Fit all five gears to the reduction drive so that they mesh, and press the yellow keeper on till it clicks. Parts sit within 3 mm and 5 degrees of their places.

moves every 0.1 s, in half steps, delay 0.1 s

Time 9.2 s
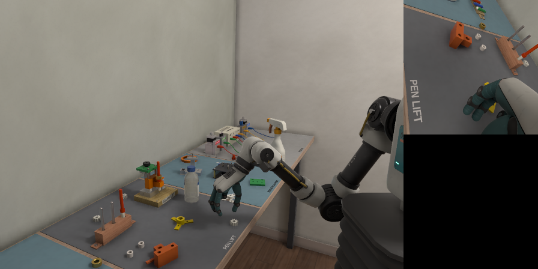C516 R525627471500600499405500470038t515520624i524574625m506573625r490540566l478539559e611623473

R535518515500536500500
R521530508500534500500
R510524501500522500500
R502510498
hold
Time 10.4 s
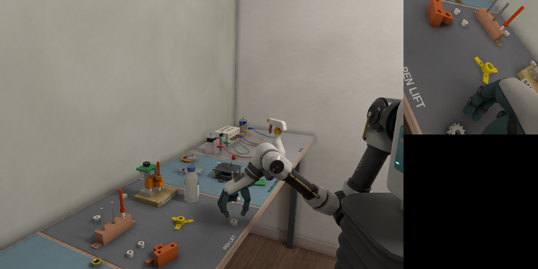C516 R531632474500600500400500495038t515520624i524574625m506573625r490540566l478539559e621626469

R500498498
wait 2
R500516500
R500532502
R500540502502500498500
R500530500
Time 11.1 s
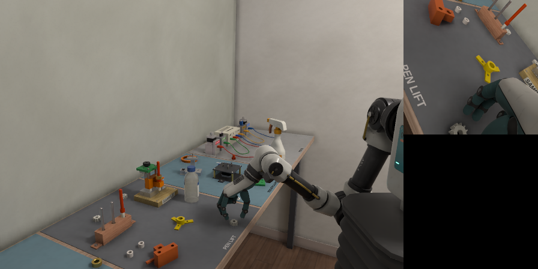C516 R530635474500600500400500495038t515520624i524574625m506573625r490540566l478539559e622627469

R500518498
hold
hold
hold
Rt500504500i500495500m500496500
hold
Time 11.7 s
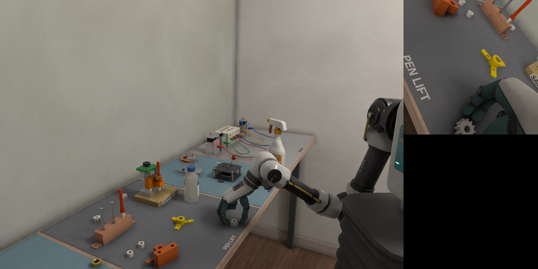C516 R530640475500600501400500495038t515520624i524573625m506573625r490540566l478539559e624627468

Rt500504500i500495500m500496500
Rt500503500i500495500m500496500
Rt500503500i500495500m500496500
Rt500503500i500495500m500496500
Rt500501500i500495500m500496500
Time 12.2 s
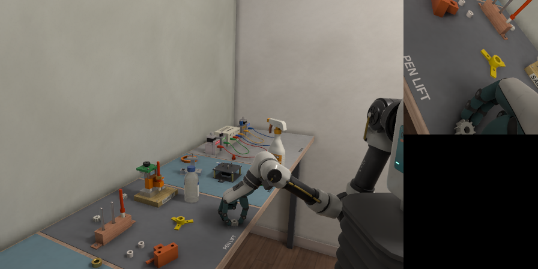C516 R530640475500600501400500495025t515526624i524565626m506566625r490540566l478539559e624627468

Rt500499500i500500499m500496500
Rt500501500i500498499m501500500
Rt500507499i499497500m500500499r500500499
Rt501511498i499495499m500498499r500500497l501500497
Rt501508498i499496499
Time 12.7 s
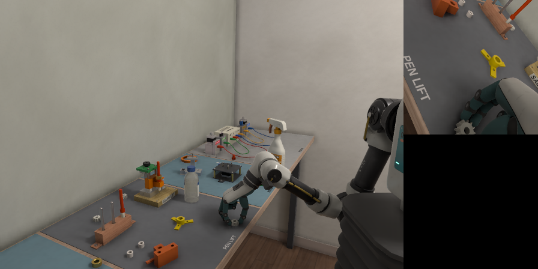C516 R530640475500600500400500495023t515527624i524563626m506565625r490540565l479539559e624627468

Ri499495498m500496499r500500497
Rr500500497l501500498
Ri499495499r500500497l500500498
Rt501508499r500500497l500500498
hold
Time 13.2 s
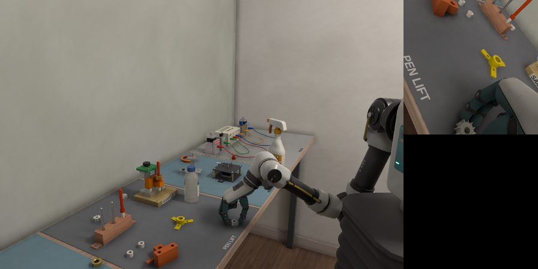C516 R530640475500600501400500495022t515526624i524563625m506564625r490540561l479539555e624627468

R502494498m500498499r500501498l500501498
R500470498500502500500
R500444500500506500500
R499414506500518500500m500497499r499501499l500501499
R503404516500530500500
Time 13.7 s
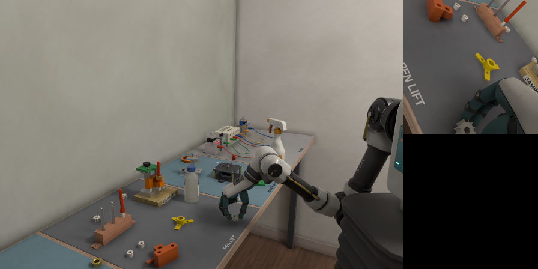C516 R530633475500600500400500498022t515527624i524563626m506564625r490541558l479540553e622627468

R503404536500540500500
R503418558500542500500t501509498i499494499r500501499
R505444581500540500500m500496499l500501499
R508466597500540500500t501507498i499495498m500497499r500501499
R509486603502540498500
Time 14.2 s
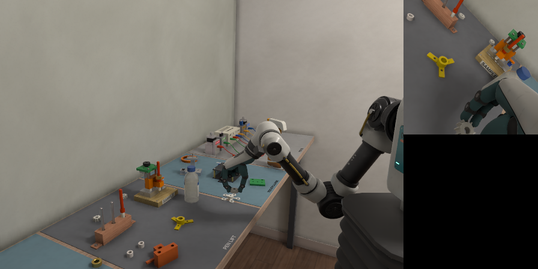C516 R531614491500600500406500533022t515527624i524563626m506564625r490542557l478542551e613620484

R507492603502540500500l501500501
R507496601502540500500i500496499
R507498603500540500500
R507496603500540500500
R507496603500540500500
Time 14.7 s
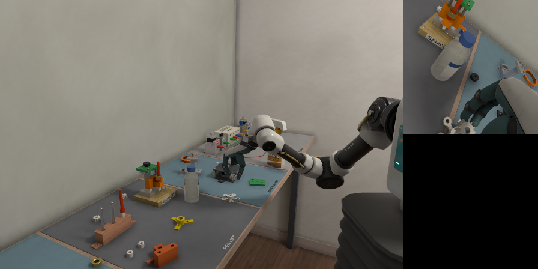C516 R533614515501600500420500560022t515527624i524563625m506564625r490542557l479542552e620609506

R507496605502540500500
R507496603502540502500
R505496603502540502500
R507496605500542500500
R505496603500540500500
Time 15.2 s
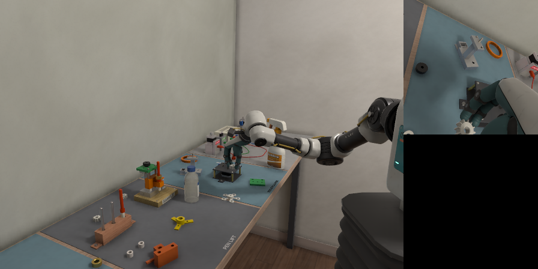C516 R535614541500600500445500583022t515527624i525563626m506564625r490542557l479542552e625594522

R507496603502540500500t501509498i499495499
R507498603502540500500t501510498i498494499m500497499l500500499
R507498601502540500500t501509498
R506504599502540500500t501509498r500501499
R506512593502538500500t501510498m500496499
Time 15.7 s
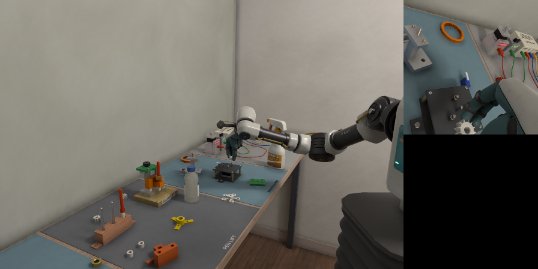C516 R536614567500600500476500597021t515527624i524563626m506564625r490542557l478542551e618590523

R504528569502532500500
R504534543502524500500i499493498
R503526516502514498500
R502510502t501508498i499494498m500497499
Rt500507498i499495498
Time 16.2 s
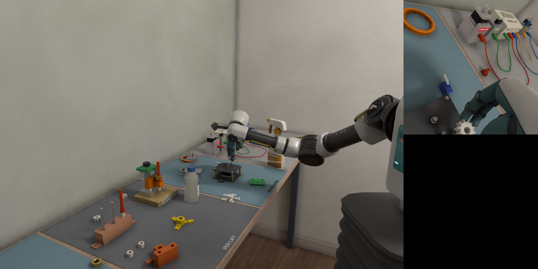C516 R537620580501600500498500600021t515527624i524563626m506564625r490543556l478542551e607592517

Rr500500501
Rm500498499l500500501
Rt501507499r500499501
hold
R502496496
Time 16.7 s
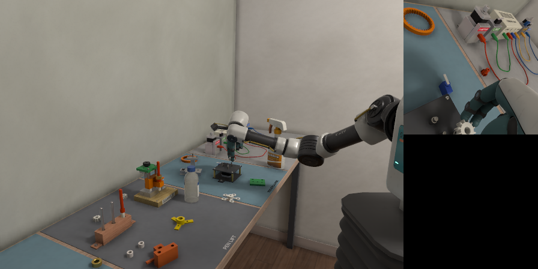C516 R537620580501600501498499600022t515526624i524563625m506564625r490542557l478542552e607592517

hold
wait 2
R502500498
R500506500498500502500
R500512498
R500516498
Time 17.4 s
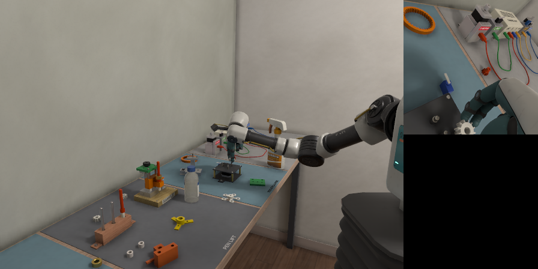C516 R537622580500600499498501600022t515526624i524563625m506564625r490542557l478542552e607592517

R502518496
R502516498
R502516498
R502516498
hold
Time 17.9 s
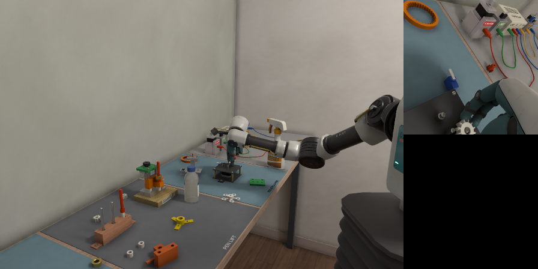C516 R537627580500600499498501600022t515526624i524563625m506564625r490542557l478542552e607594516

hold
R502496496
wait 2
Rt501504499i500498499m500499499
Rt500499500i500499500m500499500
Rt500498500i500502500m500502500
Rt500496500i500504500m500504500
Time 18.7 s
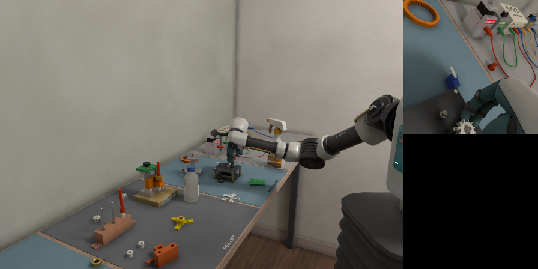C516 R537628580500600499498501600024t515526624i524564626m506564625r490542557l478542552e608594516

Rt500492500i500510500m500509500r500500502l500500501
Rt500495500i499509500m500508500r500500503l500498503
Rt500498500r500499504l501498505
Ri500501500r500500504
Rr500500502l500500503
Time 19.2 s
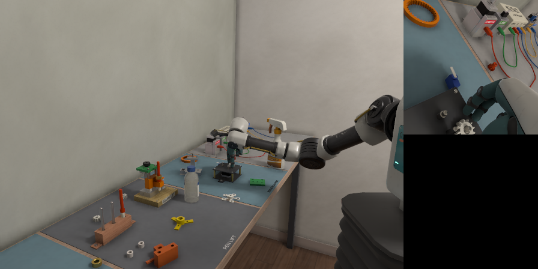C516 R537628580500600499498501600039t515519624i523574626m506574625r490542560l478540555e608594516

Rr500500502l500500502
R502482498r500500502
R502456498500502500500
R502424498500504500500r500499501l501500501
R502404498502510500500r500499501
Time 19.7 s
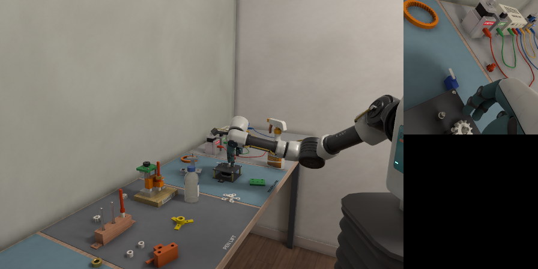C516 R537623580500600499498501600039t515520624i524573626m506574625r490542564l478540559e607592517

R504394500502514500500
R508392503500516500500r500499501l500499501
R513402509500516500500
R521416516500514500500
R521442516500510500500
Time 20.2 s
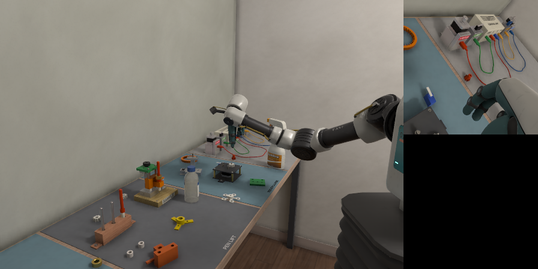C516 R538601581500600500509500600039t515520624i524573626m506574625r490540566l479539560e601585518

hold
R506490501
hold
hold
B502500502
B508499509
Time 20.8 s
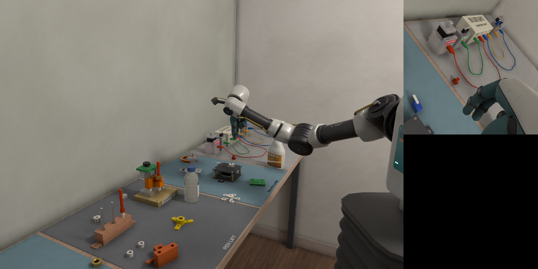C516 R540594584500600500513500599039t515520624i524573626m506574625r490540566l479539560e599581520

B516498519
B525498530
B533498539
B540497546
B545497552
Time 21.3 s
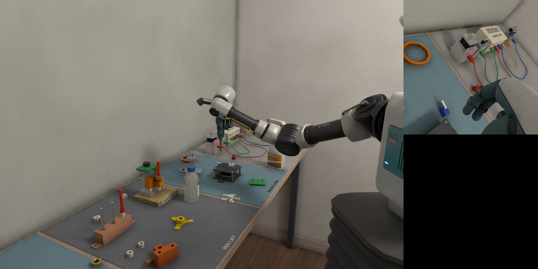C516 R514594575499600500504500600039t515520624i524573626m506574625r490540566l479539560e573581515

B548497555
B549497557
B549497557
B547497556
B544497551
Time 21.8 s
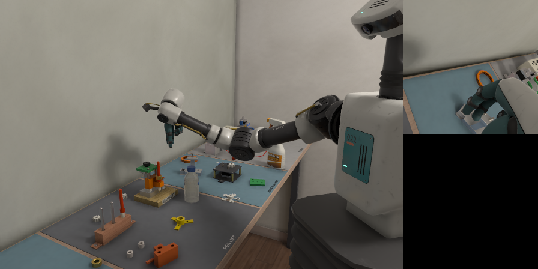C516 R463594550500600500486500599039t515520624i524573626m506574625r490540566l479539560e537581504

B539498545
B532498538
B524498529
B515498518
B507499508
